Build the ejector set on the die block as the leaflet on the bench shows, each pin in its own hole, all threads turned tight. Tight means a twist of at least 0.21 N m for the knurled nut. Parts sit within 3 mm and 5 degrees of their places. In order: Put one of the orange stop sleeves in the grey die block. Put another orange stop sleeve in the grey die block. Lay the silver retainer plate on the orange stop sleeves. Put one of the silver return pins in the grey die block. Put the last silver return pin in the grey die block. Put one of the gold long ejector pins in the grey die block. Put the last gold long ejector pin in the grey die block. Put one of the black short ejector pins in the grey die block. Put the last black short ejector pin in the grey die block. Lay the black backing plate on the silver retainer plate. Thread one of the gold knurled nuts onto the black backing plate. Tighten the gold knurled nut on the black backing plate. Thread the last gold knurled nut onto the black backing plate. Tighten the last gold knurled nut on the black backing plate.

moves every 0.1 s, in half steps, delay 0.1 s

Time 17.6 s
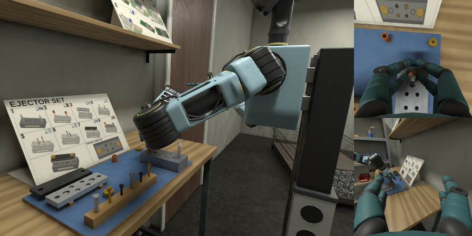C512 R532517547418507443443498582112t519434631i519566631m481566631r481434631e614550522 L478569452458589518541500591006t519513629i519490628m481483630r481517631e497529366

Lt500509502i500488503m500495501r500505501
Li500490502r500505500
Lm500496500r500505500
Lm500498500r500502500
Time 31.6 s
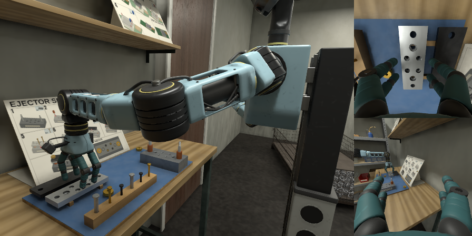C512 R532517547418507443443497582112t519434631i519566631m481566631r481434631e614550522 L439575385500600500412500547060t519538631i519462631m481462631r481538631e501515341

L502524500500498500500
L502534500t500495500i500505500m500505500r500495500
L502534500
L504526499t500495500i500505500m500505500r500495500
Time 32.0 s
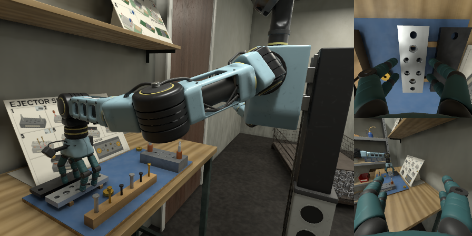C512 R532517547418507443443497582112t519434631i519566631m481566631r481434631e614550522 L439578385500600500412500547059t519538631i519462631m481462631r481537631e501516341

L502514500t500499500i500505500m500501500r500495500
Lt500489498i500517497m500517497r500483497
L502504500t500477494i500533490m500534489r500467490
Lt500469489i500545480m500546479r500455480
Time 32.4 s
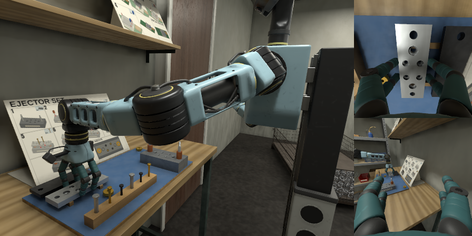C512 R532517547418507443443497582112t519434631i519566631m481566631r481434631e614550522 L439581385500600500412500547052t519534631i519466631m481466631r481534631e501517342

Lm500545480
Lt500471490
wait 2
L502494500500504502500
L502486500500510502500
L504470499500522502500
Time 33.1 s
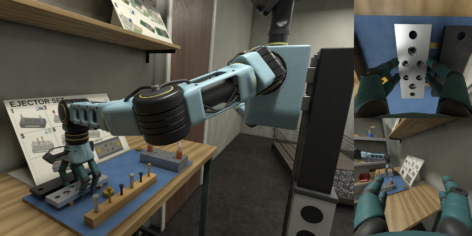C512 R532517547418507443443498582112t519434631i519566631m481566631r481434631e614550522 L439581385500600500412500548049t519532630i519467631m481467631r481532631e501517341

L507454504500534500500
L521440517500542502500
L538436536500548500500
L560432557500550500500
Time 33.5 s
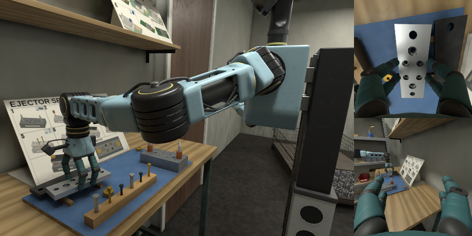C512 R532517546418507443443497582112t519434631i519566631m481566631r481434631e614550522 L440576386500600500422500563049t519532630i519467631m481467631r481532631e502515340

L577438576500552500500
L588442587500552500500
L595448594500552500500
L598450595500552500500
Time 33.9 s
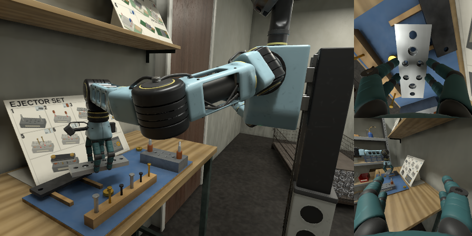C512 R532517547418507443443497582112t519434631i519566631m481566631r481434631e614550522 L452567398499600500443500582049t519532630i519467631m481467631r481532631e502513339

L600452597500552500500
L598452597502552500500
L598452597501552498500
L598452597500552498500
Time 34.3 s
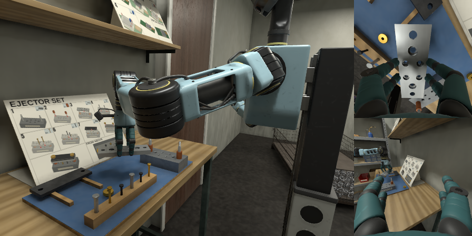C512 R532517547418507443443497582112t519434631i519566631m481566631r481434631e614550522 L467560413499600500469500595049t519532630i519467631m481467631r481532631e499514343

L600452597500552498500e468504572
L600452597500552500500e466490577
L598452595502552500500e465474581
L593458590502552500500e468470578
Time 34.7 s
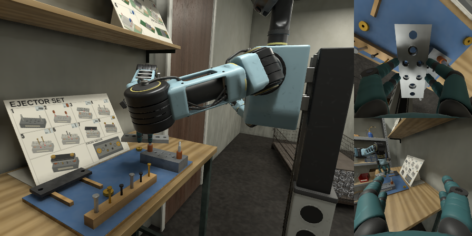C512 R532517547418507443443498582112t519434631i519566631m481566631r481434631e614550522 L484553431500600500501500600049t519532630i519467631m481467631r481532631e493514357

L581468579500552500500e472464579
L562490559500550500500e481470556
L543510539500548500500e489482538
L523524519501542498500e497494519
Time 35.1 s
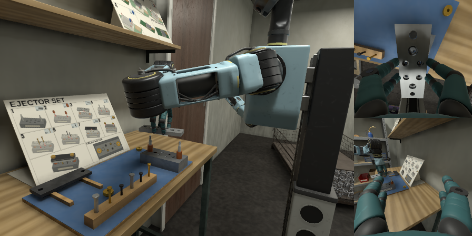C512 R532517547418507443443498582112t519434631i519566631m481566631r481434631e614550522 L494551441499600500526500597049t519532630i519467631m481467631r481532631e490510366

L512530507501536498500
L504522501502524500500
L502512500
L501502498500506500500
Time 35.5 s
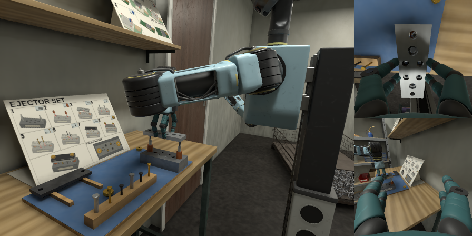C512 R532517547418507443443498582112t519434631i519566631m481566631r481434631e614550522 L496556443500600500543500590049t519532630i519467631m481467631r481532631e490510368

hold
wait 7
L503494497
L503498497
L503502497
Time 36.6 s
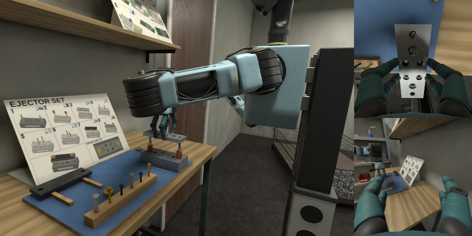C512 R532517547418507443443498582112t519434631i519566631m481566631r481434631e614550522 L496556443500600500545500589049t519532630i519467631m481467631r481532631e490511367

L503504497
L501506498
L502508500
L502508500
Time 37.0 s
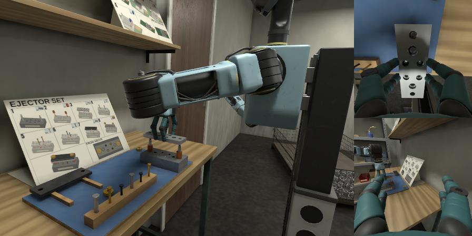C512 R532517547418507443443498582112t519434631i519566631m481566631r481434631e614550522 L496558443500600500545500589049t519532630i519467631m481467631r481532631e490512367

L503508497
L503508497
L501510498
L501510498
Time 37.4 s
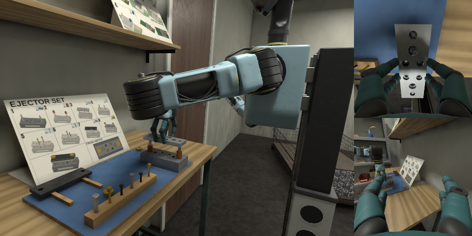C512 R532517547418507443443498582112t519434631i519566631m481566631r481434631e614550522 L496560443500600500545500589049t519532630i519467631m481467631r481532631e490512367

L501508498
L501508498
L501508498
L501508498
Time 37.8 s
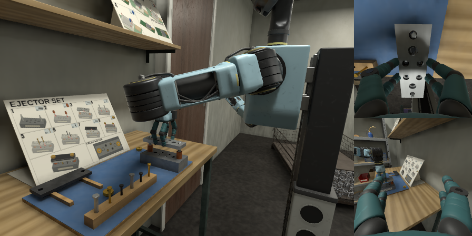C512 R532517547418507443443498582112t519434631i519566631m481566631r481434631e614550522 L496563443500600500545500589049t519532630i519467631m481467631r481532631e491513367

L501508498
L501508498
L503510497
L503508497
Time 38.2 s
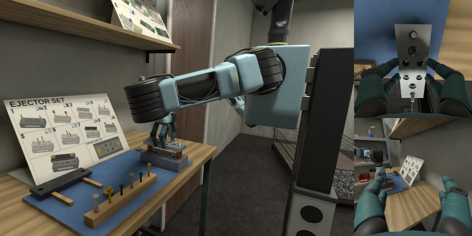C512 R532517547418507443443498582112t519434631i519566631m481566631r481434631e614550522 L496565443500600500545500589049t519532630i519467631m481467631r481532631e491514367

L503506497
L501502498
hold
hold
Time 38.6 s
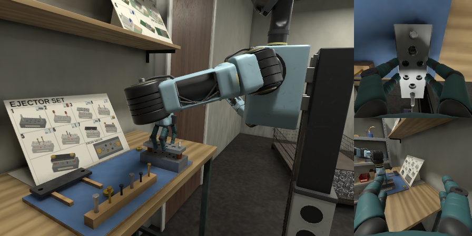C512 R532517547418507443443498582112t519434631i519566631m481566631r481434631e614550522 L496567443500600500545500589049t519532630i519467631m481467631r481532631e491515367

hold
hold
L501496498
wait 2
L501502498t500485497i500525494m500525494r500476494
Lt500501500i500500501m500499500r500500501
Lt500502500i500498500m500498500r500502500
Lt500504500i500496500m500496500r500504500
Lt500503500m500497500
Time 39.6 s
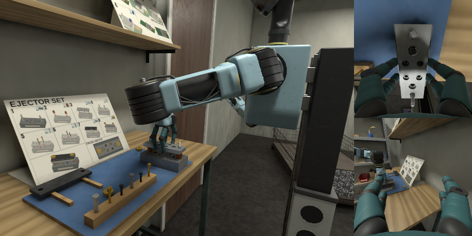C512 R533517547418507443443497582112t519434631i519566631m481566631r481434631e614550522 L496567443500600500545500589054t519535630i519464631m481464631r481535631e491515367

Li500498500r500503500
Lt500502500
Lr500502500
L501494498t500501501
L501484498
L498470492500498502500t500488501i500512500m500512500r500488500
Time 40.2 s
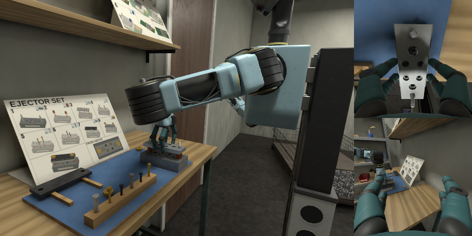C512 R533517547418507443443497582112t519434631i519566631m481566631r481434631e614550522 L496568443500600500545500589060t519538630i519462631m481462631r481538631e491515367

L493456481500496502500t500488500
L484454459501492504500t500492500i500512500m500512500r500488500
L472464431501488506500t500494499i500508499m500508499r500492499
L462476404502482510500t500483495i500525492m500525492r500476492
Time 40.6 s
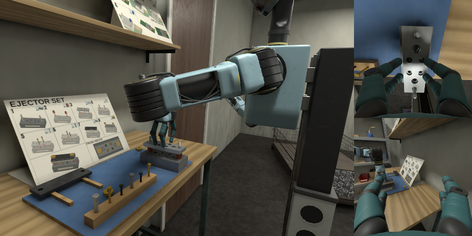C512 R533517547418507443443498582112t519434631i519566631m481566631r481434631e614550522 L495562441499600500543500590039t519528631i519472631m481472631r481528631e491513364

L455490385503480512500t500495500i500504500m500504500r500496500
L451498376501476512500t500497500i500504500m500504500r500496500
L448502373501476512500t500504502i500492503m500493503r500507503
L447502371501476512500
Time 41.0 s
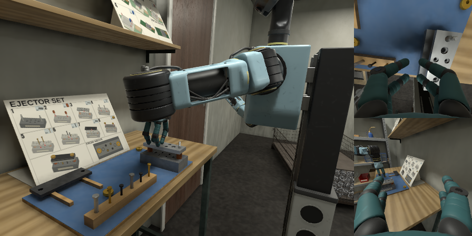C512 R532517547418507443443497582112t519434631i519566631m481566631r481434631e614550522 L487560422492600502532501595020t519519630i519483630m481483630r481517630e498508343

L447502371501476514500i500496501m500496501
L447502371501476514500
L447502371499476513500
L447502371499476513500
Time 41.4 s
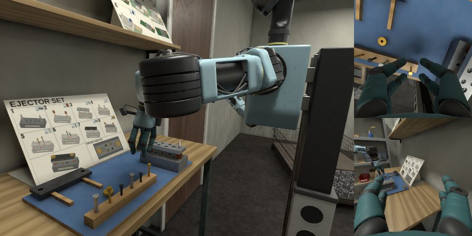C512 R532517547418507443443497582112t519434631i519566631m481566631r481434631e614550522 L479560404486599502520501598025t519521631i519479631m481480631r481521631e507503330

L447502371501474514500
L447504371501474514500
L447502371501476514500
L450504372501476514500
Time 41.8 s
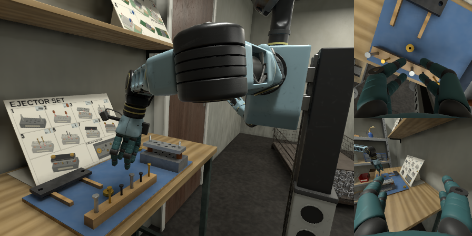C512 R532517547418507443443497582112t519434631i519566631m481566631r481434631e614550522 L469561381478598500504501600025t519521631i519479631m481479631r481521631e523493317

L451504378501476514500e559472473
L456508391501478512500e543482483
L466510414500484510500e532490488
L477510440500488506500
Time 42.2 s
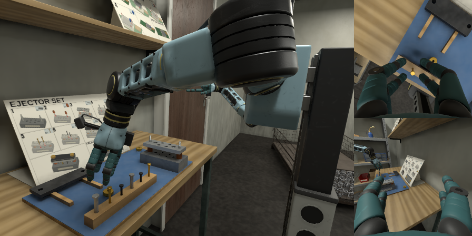C512 R532517547418507443443497582112t519434631i519566631m481566631r481434631e614550522 L461562363472596498492500600025t519521631i519479631m481479631r481521631e531489313

L487508466
hold
hold
hold
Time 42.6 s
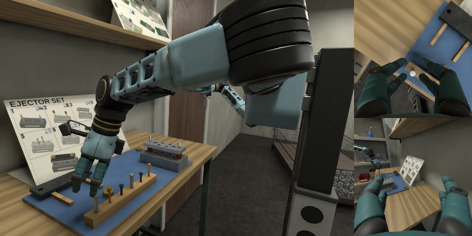C512 R532517547418507443443497582112t519434631i519566631m481566631r481434631e614550522 L458563357470595497488500599025t519521631i519479631m481479631r481521631e532489313

L502500500
hold
hold
hold
hold
L502498501
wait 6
L502502500
L502508500
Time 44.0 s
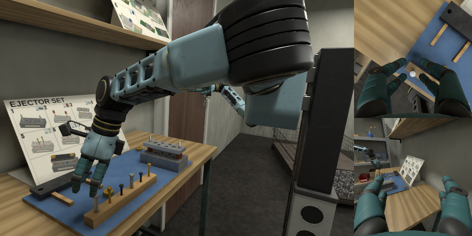C512 R532517547418507443443497582112t519434631i519566631m481566631r481434631e614550522 L458563357470595496488500599025t519521631i519479631m481479631r481521631e532489313

L502518500
L502526500t500496500i500504500m500505500r500496500
L502524500
L502518500t500496500i500505500r500496500
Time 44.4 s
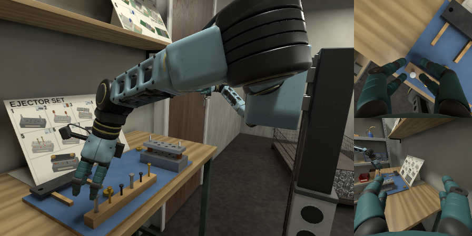C512 R532517547418507443443497582112t519434631i519566631m481566631r481434631e614550522 L458566357470595496488500599024t519520631i519480631m481480631r481520631e531489313

L502510500t500496500i500505500m500505500r500496500
Lt500496500i500504500m500504500r500496500
Lt500496500i500505500m500505500r500496500
Lt500496500i500505500m500499500r500501500
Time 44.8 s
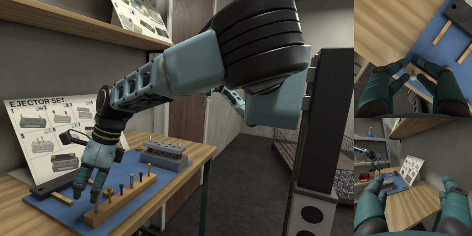C512 R532517547418507443443497582112t519434631i519566631m481566631r481434631e614550522 L458568357470595496488500599012t519514631i519486631m481486631r481515631e531490313

Lt500496500m500499500r500501500
Lt500496500i500505500
Lt500496500i500505500
Lt500496500i500505500
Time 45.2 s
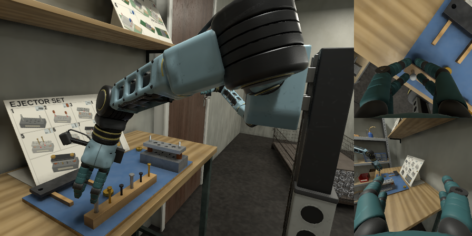C512 R532517547418507443443497582112t519434631i519566631m481566631r481434631e614550522 L458568357470595496488500599003t519510631i519490631m481485631r481516631e530490313

Lt500496500i500504500
L502494500t500498499i500504498m500506498r500494498
L504486499t500497500i500503500m500503500r500497500
L502468500t500499500i500501500m500501500r500499500
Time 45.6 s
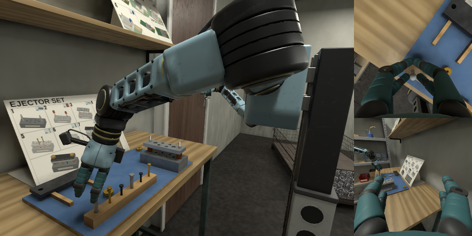C512 R532517547418507443443497582112t519434631i519566631m481566631r481434631e614550522 L458568357470595496488500599000t519507631i519494631m481486631r481515631e531490313

L502442500t500496498i500506497m500505498r500496498
L505420503500502500500r500495498
L509408512500504500500t500496498i500507497m500506498r500494498
L518412531500512500500t500496499
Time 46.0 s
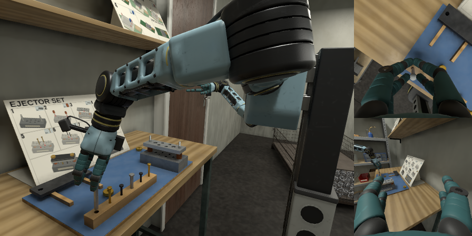C512 R532517547418507443443497582112t519434631i519566631m481566631r481434631e614550522 L458557358470595497489500599000t519506631i519494631m481486631r481515631e533488312

L533430558500520500500
L546452585500530500500
L558470607500538500500
L565482622500542500500t500497498i500506497
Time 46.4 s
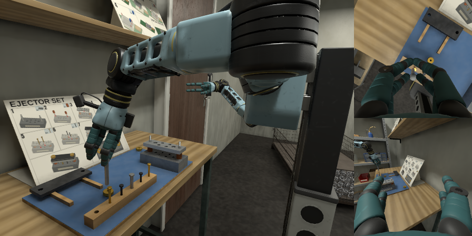C512 R532517547418507443443497582112t519434631i519566631m481566631r481434631e614550522 L464548369469595501503500600000t519506631i519494631m481486631r481515631e533488313

L569488627500544500500
L569490629500546500500
L572490631502546500500i500505498
L572490631501546498500t500497499
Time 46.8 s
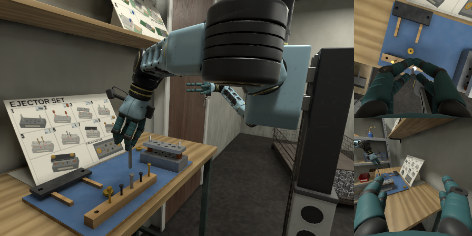C512 R532517547418507443443497582112t519434631i519566631m481566631r481434631e614550522 L475546390470595508527501596000t519507631i519494631m481486631r481515631e524492316

L572490631501546498500
L572490631502546500500e404546578
L572490631502546500500e404540588
L574488630500546500500e404538602
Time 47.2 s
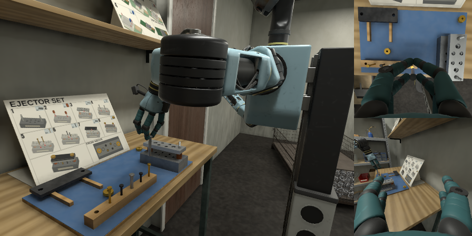C512 R532517547418507443443497582112t519434631i519566631m481566631r481434631e614550522 L485545409473595514548500588000t519507631i519494631m481486631r481515631e513498324

L573488628500546500500
L572492624500546500500t500498499i500504498
L566498615502542500500
L558508599502536500500
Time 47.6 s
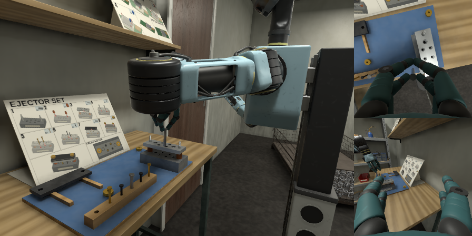C512 R532517547418507443443497582112t519434631i519566631m481566631r481434631e614550522 L496543430478595520568501573000t519507631i519494631m481486631r481515631e498504342

L545516571502526500500
L530522544502516500500
L516518521
L508512506502504500500
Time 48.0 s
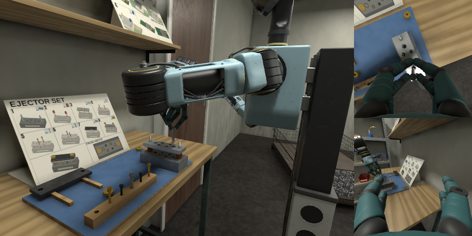C512 R532517547418507443443498582112t519434631i519566631m481566631r481434631e614550522 L503546441481595523578500563000t519507631i519494631m481486631r481515631e492508356

L502506500
hold
hold
hold
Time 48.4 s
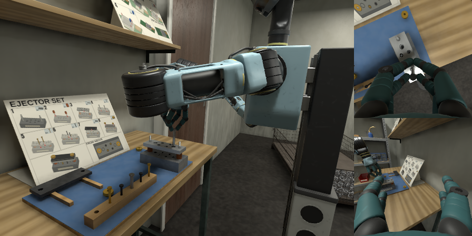C512 R532517547418507443443498582112t519434631i519566631m481566631r481434631e614550522 L503547442482595524579500562000t519507631i519494631m481486631r481515631e492508357

hold
hold
hold
L501500496
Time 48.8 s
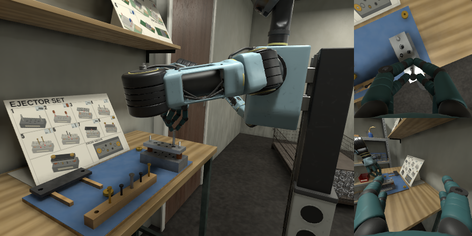C512 R532517547418507443443498582112t519434631i519566631m481566631r481434631e614550522 L503547442482595524579500562000t519507631i519494631m481486631r481515631e492508357

Lt500498499
Li500503498
hold
L501498498
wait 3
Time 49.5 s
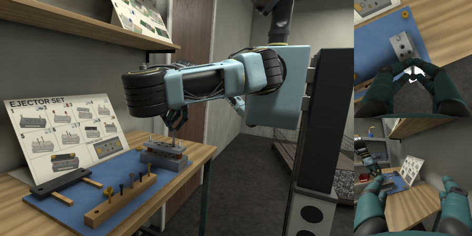C512 R532517547418507443443498582112t519434631i519566631m481566631r481434631e614550522 L503547442482595524579500562000t519507631i519494631m481486631r481515631e492508356

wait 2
L501500498
L501502496
L503508495
L503516495
L503524495
L503530495
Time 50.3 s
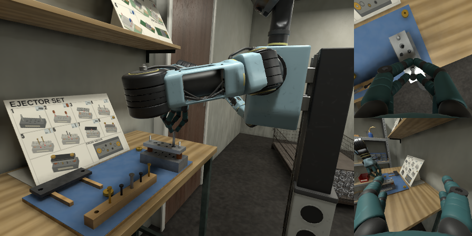C512 R532517547418507443443498582112t519434631i519566631m481566631r481434631e614550522 L503549441481595524579500562000t519507631i519494631m481486631r481515631e492509356

L501534498
L501538498
L501538498
L501536498
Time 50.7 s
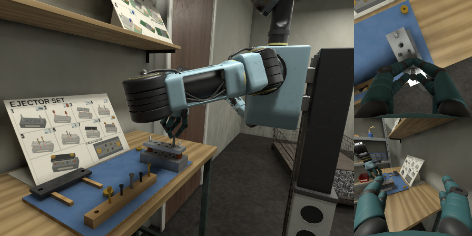C512 R532517547418507443443498582112t519434631i519566631m481566631r481434631e614550522 L503555441482595524579500562000t519507631i519494631m481486631r481515631e493511355

L501534498
L501532498
L501526498
L501518498t500499499
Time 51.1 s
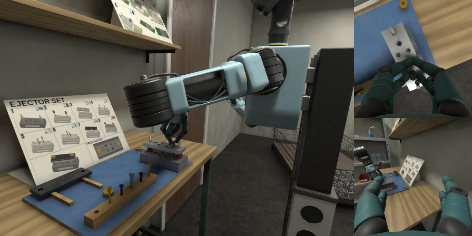C512 R532517547418507443443498582112t519434631i519566631m481566631r481434631e614550522 L503561441482595524579500562000t519507631i519494631m481486631r481515631e494514354

L501510498t500503500i500499499m500503499r500497499
Lt500510501i500491501m500498500r500501500
Lt500514501i500485501m500495500r500504500
Lt500511500m500495500r500504500
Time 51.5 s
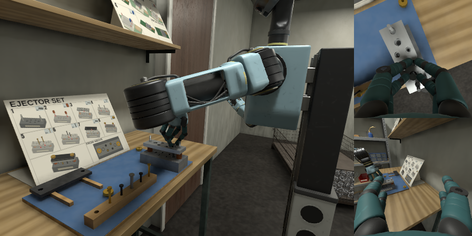C512 R532517547418507443443498582112t519434631i519566631m481566631r481434631e614550522 L503562441482595524579500562012t519516631i519487631m481484631r481516631e494514354

Li500492500
Lt500501500i500497500
hold
Lt500499500i500501500
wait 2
L501490498t500499500i500501500
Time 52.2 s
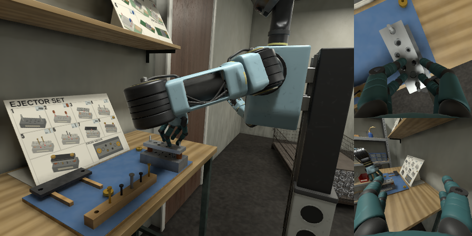C512 R532517547418507443443498582112t519434631i519566631m481566631r481434631e614550522 L503562441482595524579500562024t519520631i519480631m481481631r481519631e494514354

L501478496t500501500i500499500m500498500r500502500
L495464487
L487458472500498500500
L472464447498494500500
